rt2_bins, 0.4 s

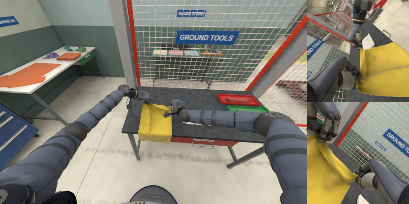R 660 -89 1000, 43 9 -90, 88 18 44, 0, tips 14 50 123, 23 54 127, 3 45 124, -12 47 122, -28 49 109. L 661 97 1029, 33 -10 -94, -19 97 -17, 0, tips 12 -47 121, 21 -52 126, 3 -56 126, -13 -47 122, -28 -49 109. Base. Head 5 45. Camera 132 7 1579, 70 6 -71, 9 -100 0

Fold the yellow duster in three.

0 129 128 127 128 128 128 255 128 128 128 128 128 128 128 128 128 128 128 128 128 128 128 129 128 127 128 127 128 255 128 128 128 128 128 128 128 128 128 128 128 128 128 128 128 128 128 128 128 128
